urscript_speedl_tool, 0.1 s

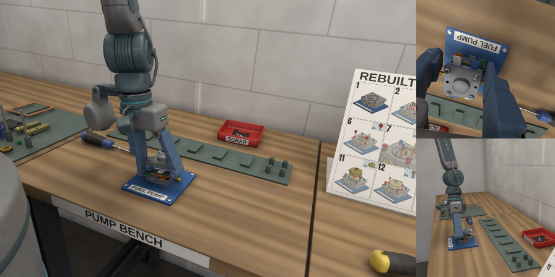R -117 334 524, 10 99 -4, -92 10 39, 72. Base. Camera 372, 3 43 90, 100 -7 0

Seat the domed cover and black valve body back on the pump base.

speedl(in_tool([0.000, 0.000, 0.000, 0.00, 0.00, 0.00]), a=5)
rq_move(51)
set_base([0.000, 0.000, 0.00])
